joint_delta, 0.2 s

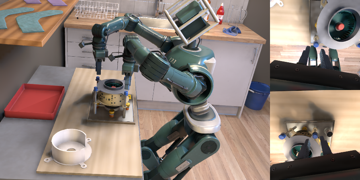R joints 115 15 -100 81 -66 91 -128, 475 -30 208, 0 0 -100, 21 -98 0, 32. L joints 127 39 -101 122 -59 86 -112, 325 117 210, -1 0 -100, -19 -98 0, 32. Torso joints 305. Base. Camera 390 1326 800, -7 -89 -45, -99 3 9

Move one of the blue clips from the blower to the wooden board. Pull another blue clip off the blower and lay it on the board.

R489503495509490488504500 L492492496498490497499500 B500500500
